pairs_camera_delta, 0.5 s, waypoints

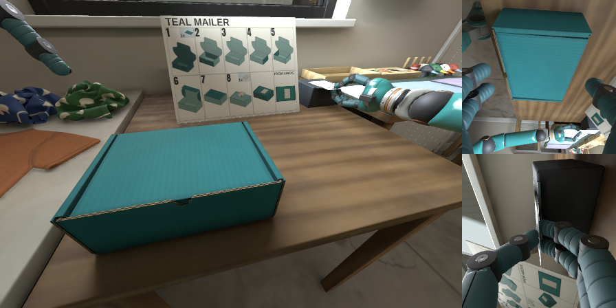R 357 -218 536, -38 -50 78, 2 83 55, 0, tips 0 -7 145, 12 5 146, -12 6 146. L -202 -76 149, 41 67 62, -22 -59 78, 100, tips 0 59 146, 12 -58 146, -12 -57 147. Base. Head -12 38. Camera 236, 0 -79 -61

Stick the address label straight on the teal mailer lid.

R: position x=+0 y=+1 z=-2 rotation rx=+0.0 ry=+0.0 rz=+0.0 grip=+1 thumb thumb_x=+0 thumb_y=+12 thumb_z=-6 index index_x=+0 index_y=-9 index_z=-4 middle middle_x=+0 middle_y=-8 middle_z=-4 | L: position x=+0 y=+0 z=+0 grip=-1 thumb thumb_x=+0 thumb_y=+0 thumb_z=-1 index index_x=+0 index_y=+0 index_z=+0 middle middle_x=+0 middle_y=+0 middle_z=+0 | base forward=+0 left=+0 turn_left=+0.0
